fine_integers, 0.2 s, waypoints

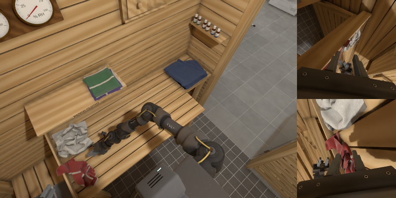R 563 124 51, 21 82 -53, -13 -52 -85, 33. L 532 394 100, 63 -66 -41, 44 -13 89, 36. Base. Camera 122 47 1189, 39 -37 -85, -66 -75 2
56267,12428,5131,-21197,2629,-1434,3300,53182,39372,10021,17709,9579,3433,3647,0,0,0

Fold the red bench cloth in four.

56158,14074,5320,-20927,3958,-1085,3300,53576,38776,9743,18492,8584,4574,3647,1,0,4
